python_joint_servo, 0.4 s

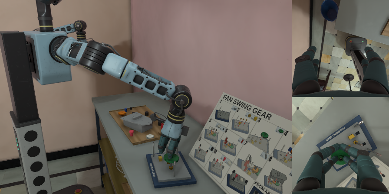R joints 46 96 -78 63 115 -75 -69, 256 -660 93, -11 18 -98, 87 50 0, 0, tips 19 -7 130, 19 6 130, -19 15 131, -19 -13 131. L joints 114 89 -96 129 -78 103 -48, 342 334 298, 0 0 -100, 0 -100 0, 112, tips 19 66 131, 19 -66 131, -19 -66 131, -19 66 131. Torso joints 743. Base. Camera -240 -1246 555, 54 78 -31, 82 -57 -1
right.servo_j([0.796, 1.671, -1.362, 1.097, 2.003, -1.311, -1.200])
right.gripper.move(0.000)
right.move_thumb(0.019, -0.007, 0.130)
right.move_index(0.019, 0.006, 0.130)
right.move_middle(-0.019, 0.015, 0.131)
right.move_ring(-0.019, -0.013, 0.131)
left.servo_j([1.984, 1.550, -1.672, 2.253, -1.362, 1.806, -0.844])
left.gripper.move(0.112)
left.move_thumb(0.019, 0.066, 0.131)
left.move_index(0.019, -0.066, 0.131)
left.move_middle(-0.019, -0.066, 0.131)
left.move_ring(-0.019, 0.066, 0.131)
torso.move(0.743)
base.move(0.000, 0.000, 0.000)

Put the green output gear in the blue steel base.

right.servo_j([0.758, 1.604, -1.406, 1.029, 2.042, -1.242, -1.235])
right.move_thumb(0.019, -0.006, 0.129)
right.move_index(0.019, 0.002, 0.129)
right.move_middle(-0.019, 0.011, 0.130)
right.move_ring(-0.019, -0.009, 0.130)
